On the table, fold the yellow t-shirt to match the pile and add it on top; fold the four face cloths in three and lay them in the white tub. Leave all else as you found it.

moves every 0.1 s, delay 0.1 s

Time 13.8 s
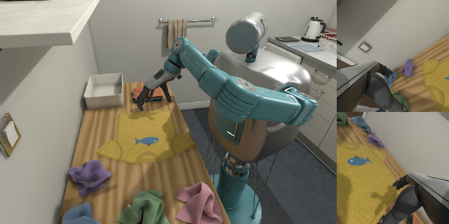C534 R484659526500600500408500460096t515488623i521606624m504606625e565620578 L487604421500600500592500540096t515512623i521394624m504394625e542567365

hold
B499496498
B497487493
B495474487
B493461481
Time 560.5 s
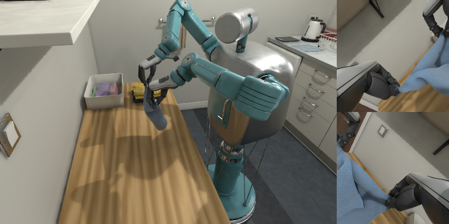C534 R472612482483598490409481463000t517539625i521552626m503547626e516542563 L486611428479598499598521507000t514458624i522450625m504453626e554565364

hold
hold
hold
hold
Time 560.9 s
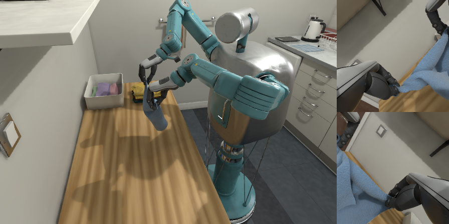C534 R472612481480598492409478464000t517539625i521552626m503547626e515542562 L486612428479598499597521510000t514458624i522450625m504453626e553565365

hold
hold
hold
hold
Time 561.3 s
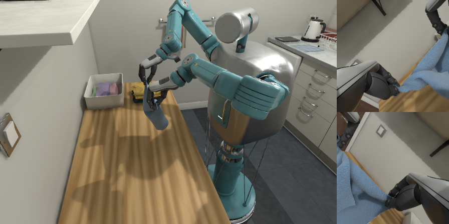C534 R472612481480598492409478464000t517539625i521552626m503547626e515542562 L486612428479598499597521510000t514458624i522450625m504453626e553565365

hold
hold
hold
hold
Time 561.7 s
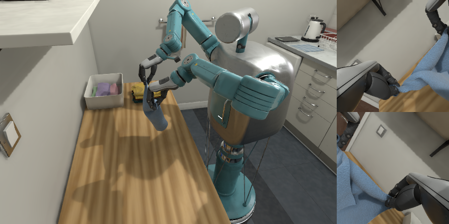C534 R472612481480598492409478464000t517539625i521552626m503547626e515542562 L486612428479598499597521510000t514458624i522450625m504453626e553565365

hold
hold
hold
hold
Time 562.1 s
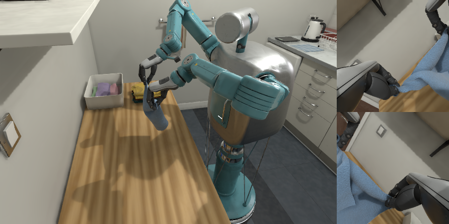C534 R472612481480598492409478464000t517539625i521552626m503547626e515542562 L486612428479598499597521510000t514458624i522450625m504453626e553565365

hold
hold
hold
hold
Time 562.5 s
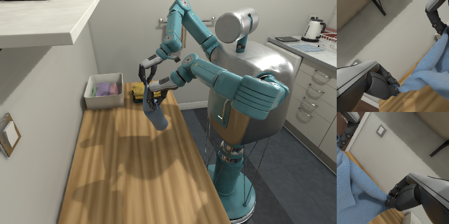C534 R472612481480598492409478464000t517539625i521552626m503547626e515542562 L486612428479598499597521510000t514458624i522450625m504453626e553565365

hold
hold
hold
hold
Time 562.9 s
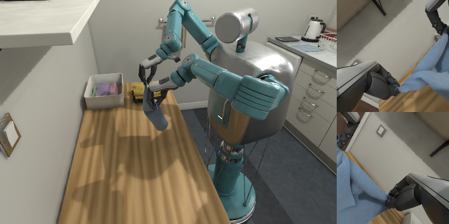C534 R472612481480598492409478464000t517539625i521552626m503547626e515542562 L486612428479598499597521510000t514458624i522450625m504453626e553565365

hold
hold
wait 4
R501500500501497501500 L499504497501501499500
R502499499503495503500e496506505 L499508496504502498500
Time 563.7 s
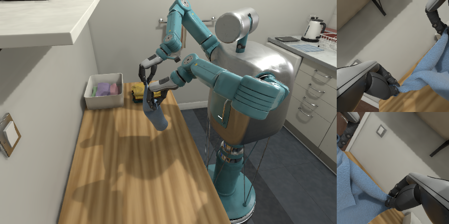C534 R472612481480598492409478464000t517539625i521552626m503547626e515542562 L486612428479598499597521510000t514458624i522450625m504453626e553565365

R504497498504493505500e494509507 L498512496507503497500
R504496498504491506500e494510508 L497515496509503497500
R504495497504490507500e494511508 L496515497510504497500
R505495497504490507500e493513507 L496515498511504496500
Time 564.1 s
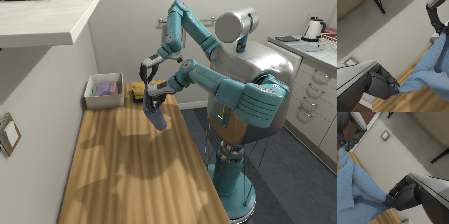C534 R473610480474596494415474455000t517539625i521552626m503547626e514545564 L485616428481598509598518508000t514458624i522450625m504453626e555570361

R505495497504490507500e494512507 L496515498511504496500
R504495496504490507500e497506504 L496514499511504497500
R505495496505490507500 L497514500511505497500
R505494496505490507500 L496514500511505497500
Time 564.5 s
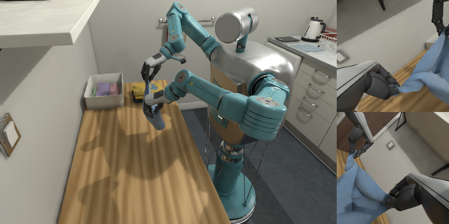C534 R475608479464593495426468442000t517539625i521553626m503546626e511549566 L483622428487596526599512504000t514458624i522451625m504453626e558577357

R505494497504490508500 L496514501511504497500
R505495497504491507500 L495513502511504497500
R504495496504491507500 L495513503510505498500
R504494496504490508500 L496513504510505498500
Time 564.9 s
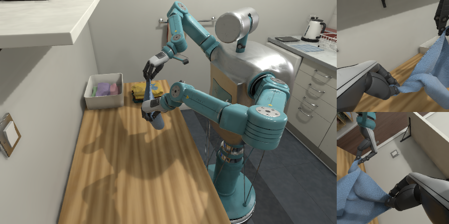C534 R476605477454589495438464430000t518539625i521553626m503546625e512548567 L482627429494591541600507499000t514458624i522451625m504453626e559583355

R505494497504490507500 L496512504511504497500
R505495497504490507500 L495511505511504497500
R504495496504491508500 L495511506511505497500
R504495496504491507500 L495511506511505497500
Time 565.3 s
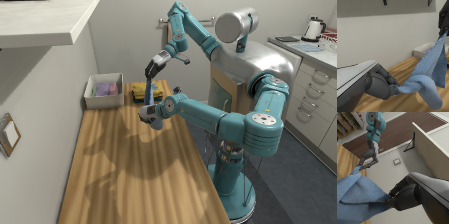C534 R478603475445583493454463420000t518539625i521553626m504545625e513548568 L480632432500584555600504494000t514458624i522451625m504452626e559588355

R504494496504490507500 L495509507511504498500
R504494497504490507500m502488492e499507507 L495508507511504498500
R504494497504491508500 L495508508511504497500
R504495497504491508500 L495509509511504497500
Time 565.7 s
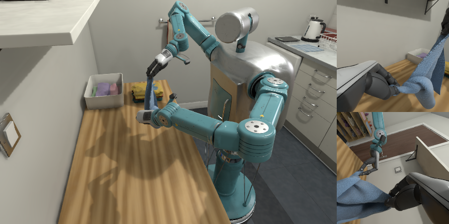C534 R479600474437577490470464412000t519539625i521553626m504545625e513549570 L478636435508574567599501487000t514458624i522451625m504452626e557594356

R504494496504490507500 L496508510511504498500
R504494497504490507500 L496507510510504498500
R504494497503490508500 L496507511510504497500
R504495497503491507500 L496506511510504497500
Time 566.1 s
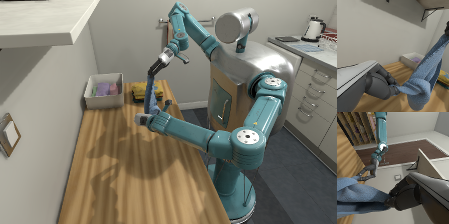C534 R481597472431571485486467407000t519540625i521554626m504545625e514550572 L477638440515562577598500481000t513458624i522451625m504452626e554604359

R503496497503493505500 L497504509509503498500
R502496498502495504500 L498502506506502499500
L499502503503501499500
hold
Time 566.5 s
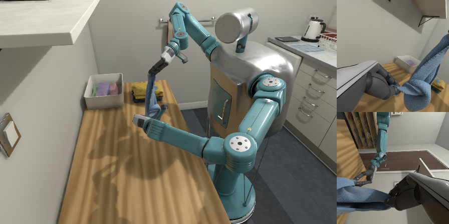C534 R482595470427565480499470405000t519540625i521554627m504544625e515550573 L476640444521551583597499476000t513458624i522451625m504452626e551612362

hold
hold
hold
hold
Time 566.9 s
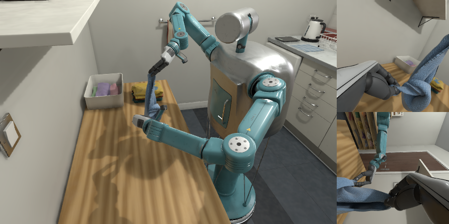C534 R482595470427565480500470405000t519540625i521554627m504544625e515550573 L475640444521550584597499476000t513458624i522451625m504452626e551612362

hold
L500500500
hold
hold
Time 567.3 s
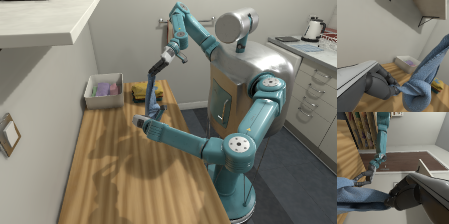C534 R482595471427565480500470405000t519540625i521554627m504544625e515550573 L475640444521551584597499476000t513458624i522451625m504452626e551612362

Lt507462478i496527485
Lt505475487i498515492m501504494
Lt503503498i499491500m500482501
Lt502523501i500477501m500475500
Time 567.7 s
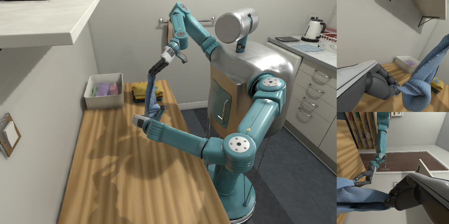C534 R482595471427565480500470405000t519540625i521554627m504544625e515550573 L475640444521551584597499476000t513458624i521451625m504452626e551612362

Lt503528501i500473500m500479499
Lt502525501i500477499m500484499
Lt500510500i500490499m500492499
Lt500501500i500498500
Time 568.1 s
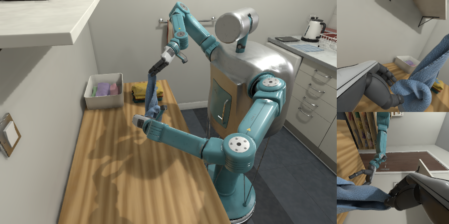C534 R482595471427565480500470405000t519540625i521554627m504544625e515550573 L475640444521551584597499476043t515483624i521424625m504426625e551612362

hold
hold
hold
hold
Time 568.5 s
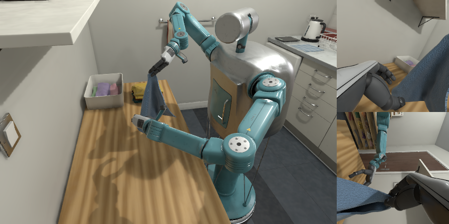C534 R482595471427565480500470405000t519540625i521554627m504544625e515550573 L475640444521550584597499476047t516484624i521422625m504422625e551612362

hold
hold
hold
hold
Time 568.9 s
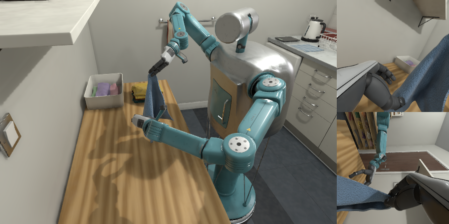C534 R482595471427565480500470405000t519540625i521554627m504544625e515550573 L475640444521550584597499476047t516484624i521422625m504422625e551612362

hold
hold
hold
L499498496
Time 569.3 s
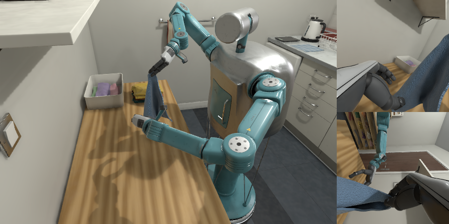C534 R482595471427565480500470405000t519540625i521554627m504544625e515550573 L475640444521550584597499476047t516484624i521422625m504422625e551612362

L498495491501501500500
L496492487502501500500
L495490484503501500500
L495489482503501499500e502497498
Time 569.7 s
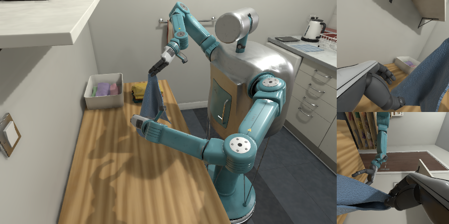C534 R482595471427565480500470405000t519540625i521554627m504544625e515550573 L474638441522549584597499475047t516484624i521422625m504422625e552612362

L495488482503501499500e501496498
L495488482503501500500e500498499
L495489482503501500500e500499500
L495489482503501499500
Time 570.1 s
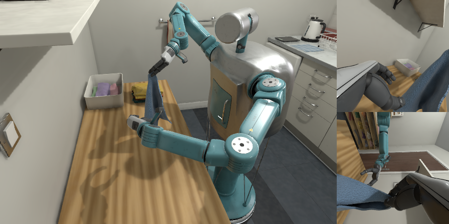C534 R482595471427565480500470405000t519540625i521554627m504544625e515550573 L472633433524545586596500474047t516484624i521422625m504422625e552612361

L495490483503501499500
L496492487502501500500
L497494491502501500500
L499497495501500500500
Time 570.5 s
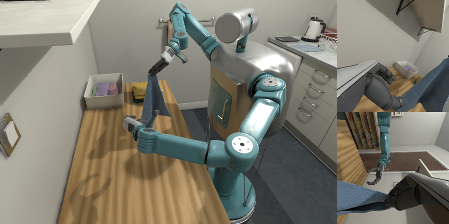C534 R482595471427565480500470405000t519540625i521554627m504544625e515550573 L470629426525542587596500472047t516484624i521422625m504422625e552611362

hold
L500500500
hold
hold
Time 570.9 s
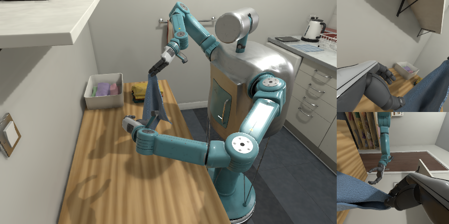C534 R482595471427565480500470405000t519540625i521554627m504544625e515550573 L470628425525541588596500472047t516484624i521422625m504422625e552611362

hold
hold
hold
hold
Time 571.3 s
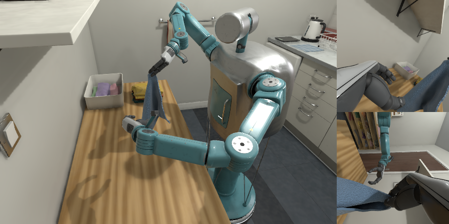C534 R482595471427565480500470405000t519540625i521554627m504544625e515550573 L470628425525541588596500472047t516484624i521422625m504422625e551611362

hold
hold
hold
hold
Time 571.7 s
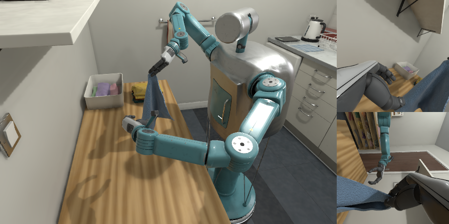C534 R482595471427565480500470405000t519540625i521554627m504544625e515550573 L470628425525541588596500472047t516484624i521422625m504422625e551611362

hold
hold
hold
hold
